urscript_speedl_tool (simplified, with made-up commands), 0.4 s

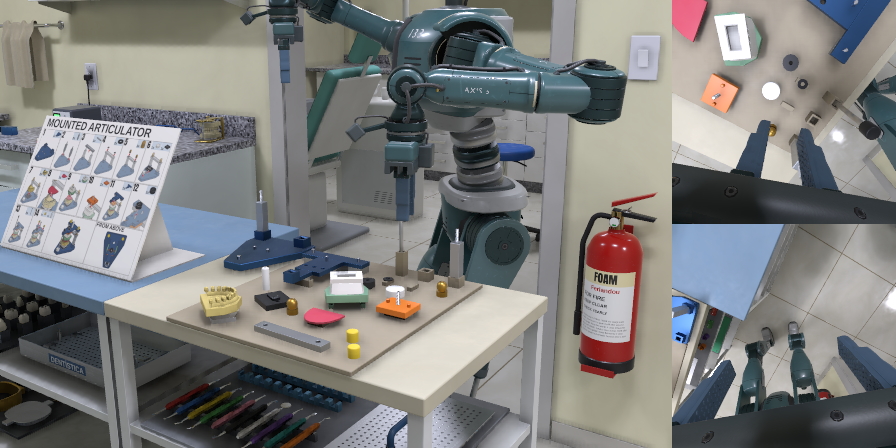R -122 141 1826, 0 100 0, -8 0 100, 110. L 110 322 1247, 0 100 1, 29 0 96, 30. Base. Camera 1332, 0 26 96, 100 2 0

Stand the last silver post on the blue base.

right: speedl(in_tool([0.000, 0.000, 0.000, 0.00, 0.00, 0.00]), a=5)
right: rq_move(0)
left: speedl(in_tool([-0.162, 0.098, 0.023, -0.01, -0.01, 0.63]), a=5)
left: rq_move(185)
set_base([0.000, 0.000, 0.000])
